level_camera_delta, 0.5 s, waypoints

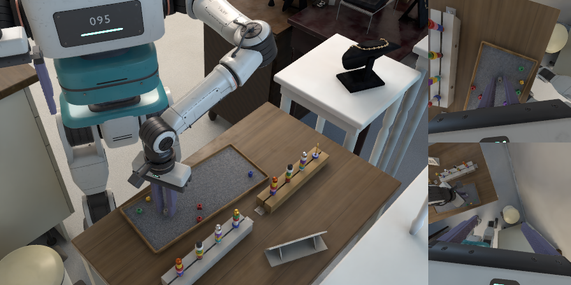R -378 582 644, 0 100 0, -95 0 -30, 128. L -120 936 682, 0 100 0, -92 0 40, 22. Camera 966, 0 72 70, 100 0 0

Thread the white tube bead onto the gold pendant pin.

R501500499500500500500 L500512500
